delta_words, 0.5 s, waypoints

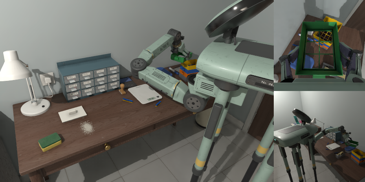R 351 544 1396, 40 77 50, 79 -1 -62, 105. Base. Camera 770, 2 53 85, 100 -3 0

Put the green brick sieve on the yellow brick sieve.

R right 96 up 4 away 61 tipaway 1 cw 25 close 8 B500500500
